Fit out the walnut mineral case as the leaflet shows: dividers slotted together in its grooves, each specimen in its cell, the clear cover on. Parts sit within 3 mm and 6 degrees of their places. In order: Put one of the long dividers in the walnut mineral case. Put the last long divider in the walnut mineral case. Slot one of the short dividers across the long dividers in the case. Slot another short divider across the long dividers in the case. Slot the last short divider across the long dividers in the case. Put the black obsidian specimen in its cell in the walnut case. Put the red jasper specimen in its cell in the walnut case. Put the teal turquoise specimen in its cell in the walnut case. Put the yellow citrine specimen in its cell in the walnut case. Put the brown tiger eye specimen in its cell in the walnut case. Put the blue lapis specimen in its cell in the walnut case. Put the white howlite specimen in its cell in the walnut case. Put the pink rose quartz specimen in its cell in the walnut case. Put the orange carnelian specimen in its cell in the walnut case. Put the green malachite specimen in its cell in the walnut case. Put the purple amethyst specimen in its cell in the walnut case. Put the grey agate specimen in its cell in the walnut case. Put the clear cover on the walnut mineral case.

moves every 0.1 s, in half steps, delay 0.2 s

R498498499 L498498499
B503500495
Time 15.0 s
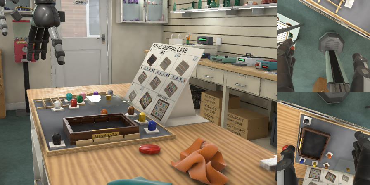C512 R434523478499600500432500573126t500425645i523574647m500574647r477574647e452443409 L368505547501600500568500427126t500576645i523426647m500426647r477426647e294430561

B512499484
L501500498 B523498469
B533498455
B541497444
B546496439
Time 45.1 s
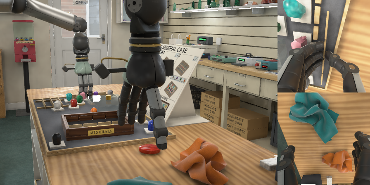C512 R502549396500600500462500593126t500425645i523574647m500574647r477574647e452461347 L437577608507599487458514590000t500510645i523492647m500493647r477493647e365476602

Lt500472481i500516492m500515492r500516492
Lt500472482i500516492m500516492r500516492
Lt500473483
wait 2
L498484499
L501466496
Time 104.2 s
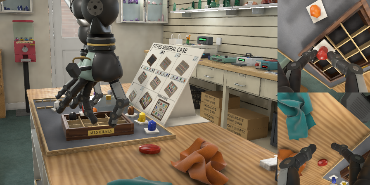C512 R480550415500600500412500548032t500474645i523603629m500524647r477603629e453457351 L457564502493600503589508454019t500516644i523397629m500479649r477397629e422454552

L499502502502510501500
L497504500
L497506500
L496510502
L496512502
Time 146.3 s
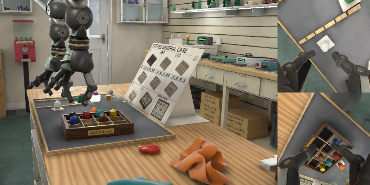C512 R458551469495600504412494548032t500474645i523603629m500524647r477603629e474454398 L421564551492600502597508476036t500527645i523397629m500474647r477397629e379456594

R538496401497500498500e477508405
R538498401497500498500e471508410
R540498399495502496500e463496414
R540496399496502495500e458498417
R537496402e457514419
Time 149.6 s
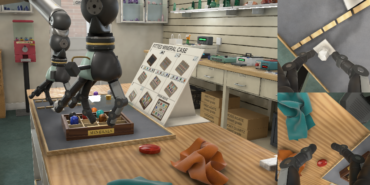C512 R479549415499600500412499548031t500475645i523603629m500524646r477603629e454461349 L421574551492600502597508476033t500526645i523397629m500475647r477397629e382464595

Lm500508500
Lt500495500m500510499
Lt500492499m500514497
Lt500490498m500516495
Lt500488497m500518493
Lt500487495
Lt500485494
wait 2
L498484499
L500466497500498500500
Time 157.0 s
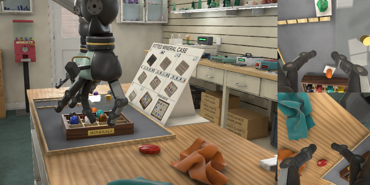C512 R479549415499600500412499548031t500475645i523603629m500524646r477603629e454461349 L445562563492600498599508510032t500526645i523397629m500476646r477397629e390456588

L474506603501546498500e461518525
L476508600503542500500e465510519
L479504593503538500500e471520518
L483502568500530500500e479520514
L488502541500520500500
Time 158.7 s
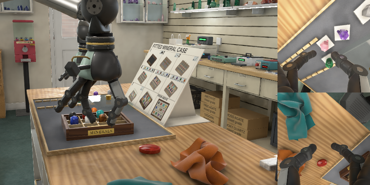C512 R479549415499600500412499548031t500475645i523603629m500524646r477603629e454461349 L439564594492600503593508465032t500526645i523397629m500476646r477397629e377461596

L498526499
L498534499500502500500
L498536499
L497528498e505528504
L498518499e502526504
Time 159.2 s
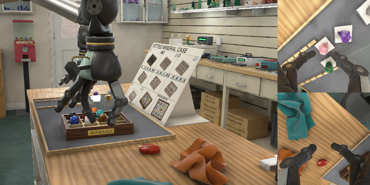C512 R479549415499600500412499548031t500475645i523603629m500524646r477603629e454461349 L439572593492600503593509465035t500527645i523397629m500474646r477397629e379464596

L497510500
L497502500
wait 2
Lt500491500m500510501
hold
Lt500492500m500511500
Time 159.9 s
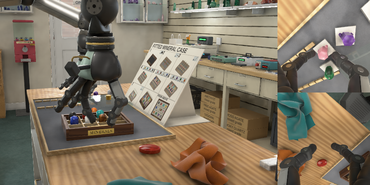C512 R479549415499600500412499548031t500475645i523603629m500524646r477603629e454461349 L439574593492600503593508465035t500527645i523397629m500475646r477397629e378468597

Lm500507499
Lt500496500m500508498
Lt500495499m500511497
Lt500493499m500514496
Lt500491498m500515495
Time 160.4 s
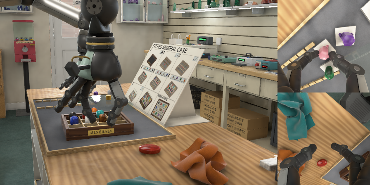C512 R479549415499600500412499548031t500475645i523603629m500524646r477603629e454461349 L439574593492600503593508465018t500520646i523397629m500484648r477397629e378468597

Lt500489497m500517494
Lt500488496m500517493
hold
hold
L498484499
L501466496500498500500
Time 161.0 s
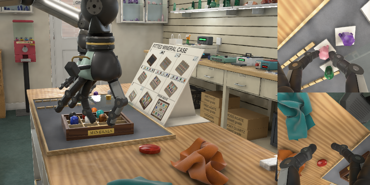C512 R479549415499600500412499548031t500475645i523603629m500524646r477603629e454461349 L439574593492600503593508465016t500519646i523397629m500485648r477397629e378468597

L507446480500492500500
L515434461500484500500
L527438435500470500500
L539454414500460500500e548478474
L546474401500456500500e564474463
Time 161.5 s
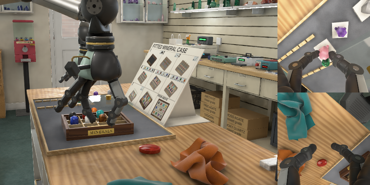C512 R479549415499600500412499548031t500475645i523603629m500524646r477603629e454461349 L442562588492600502596508474016t500519646i523397629m500485648r477397629e380462595

L547490400500454500500e569484460
L544498403500454500500e565500462
L543500402500454500500e563506460
L543498402498454499500e564498453
L543498402498454499500e562496449
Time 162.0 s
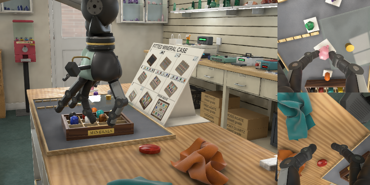C512 R479550415499600500412499548031t500475645i523603629m500524646r477603629e454461349 L455558558492600499598508520016t500519646i523397629m500485648r477397629e396459585

L542498403500454500500e559506449
L544498403500454500500e557514448
L544498403498454499500e557514443
L544500403498454499500e554504436
L544498403498454499500e553500427
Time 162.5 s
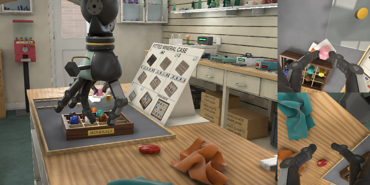C512 R479550414499600500412499548031t500475645i523603629m500524646r477603629e454461349 L468557530493600495580509560016t500519646i523397629m500485648r477397629e412460571

L543498404500456500500e549512429
L542500406501458498500
L537502415500460497500
L525516438498470499500
L514526465498482499500
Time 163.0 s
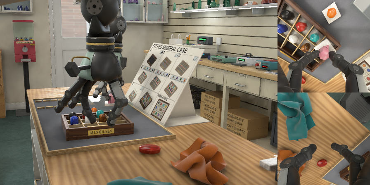C512 R479550414499600500412499548031t500475645i523603629m500524646r477603629e454461349 L480558503496600492548509587016t500519646i523397629m500485648r477397629e425464552

L505528486
L498522499
L496512502
hold
hold
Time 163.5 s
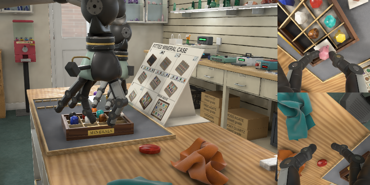C512 R479549415499600500412499548031t500475645i523603629m500524646r477603629e454461350 L482564498497600491541510591016t500519646i523397629m500485648r477397629e428469548

hold
hold
hold
L495498504
hold
hold
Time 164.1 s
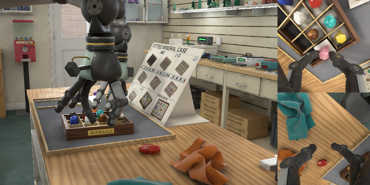C512 R479549414499600500412499548031t500475645i523603629m500524646r477603629e454461349 L482564498497600491541510591016t500519646i523397629m500485648r477397629e428469548

hold
L497502500500496500500
L496506502501494498500
L496510502
L496512502
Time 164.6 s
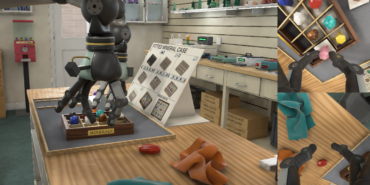C512 R479550414499600500412499548031t500475645i523603629m500524646r477603629e454461349 L482565499497600491539509591016t500519646i523397629m500485648r477397629e428469549

L496516502
L497520500
L497518500
L497512500
L496506502
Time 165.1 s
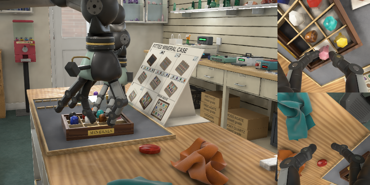C512 R479550414499600500412499548031t500475645i523603629m500524646r477603629e454461349 L482570499497600491539509592016t500519646i523397629m500485648r477397629e428472548

hold
hold
L497498500
Lt500499499m500502499
Lt500499500m500501500
L497496500t500501500m500501500
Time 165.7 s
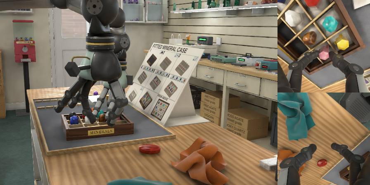C512 R479549414499600500412499548031t500475645i523603629m500524646r477603629e454461349 L482571499498600492539509592016t500519646i523397629m500485648r477397629e428473548

Lm500500499
Lm500500499
Lt500501500m500499500
L496496502t500503500m500497500
L496484502t500506499m500493499
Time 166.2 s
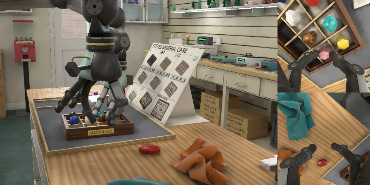C512 R479550414499600500412499548031t500475645i523603629m500524646r477603629e454461349 L482571499498600491539509592020t500521646i523397629m500483648r477397629e428473548

L496470505t500508499m500493499
L488458516500506500500t500504499m500495499
L475456529500510500500t500500499m500498500e483464525
L460472545500516500500
L448490558500522500500
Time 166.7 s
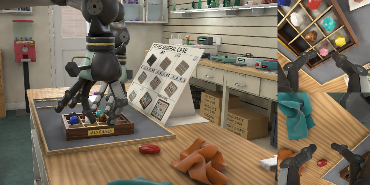C512 R479550414499600500412499548031t500475645i523603629m500524646r477603629e454461349 L480564501498600492542509590033t500527645i523397629m500476647r477397629e426467552

L444498563499524502500t500499500m500501500
L444500566499526502500
L447506563499524502500
L449510557502522501500
L463510542502518501500
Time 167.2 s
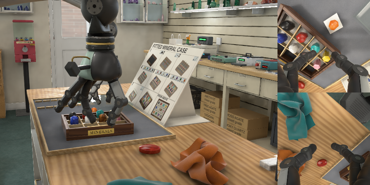C512 R479549415499600500412499548031t500475645i523603629m500524646r477603629e454461349 L467562517496600492560509580031t500526645i523397629m500476647r477397629e415464569

L476508527500510500500
L487504513500504500500
hold
L497498500
hold
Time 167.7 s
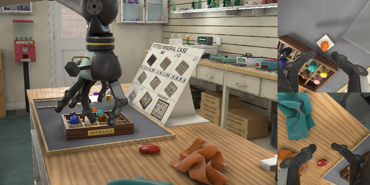C512 R479549415499600500412499548031t500475645i523603629m500524646r477603629e454461349 L461564525495600493569508572031t500526645i523397629m500476647r477397629e411464574

L497500500t500502500m500498500
L497512500
L497524500m500498500
L497532500e509516495
L497536500e510516493
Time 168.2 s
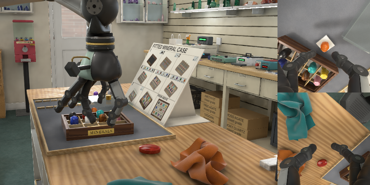C512 R479549414499600500412499548031t500475645i523603629m500524646r477603629e454461349 L460567525495600493569508572034t500527645i523397629m500475647r477397629e411466574

L496530502
L497520500
hold
hold
hold
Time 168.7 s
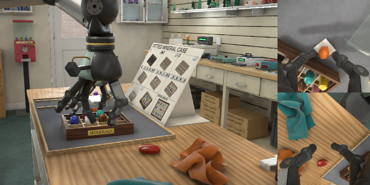C512 R479550414499600500412499548031t500475645i523603629m500524646r477603629e454461349 L461574525495600493569508572035t500527645i523397629m500474647r477397629e413469573

Lt500491500m500511500
hold
Lt500492500m500511500
hold
Lt500494500m500509498
Lt500492499m500512496
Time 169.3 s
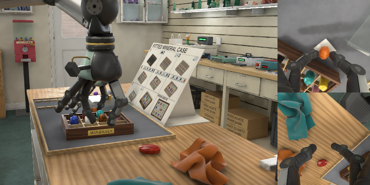C512 R479549414499600500412499548031t500475645i523603629m500524646r477603629e454461349 L461574525495600493569508572020t500521646i523397629m500483648r477397629e413469573

Lt500490498m500515495
Lt500488497m500517493
Lt500487496
Lt500486494
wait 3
L497484500
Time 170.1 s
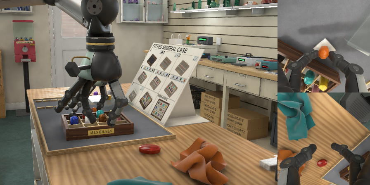C512 R479550414499600500412499548031t500475645i523603629m500524646r477603629e454461349 L461574525495600493569508572017t500518645i523397629m500483648r477397629e413469573

L498464499
L497444485500498500500
L492434464500494500500
L488440437500490500500
L488454417500486500500
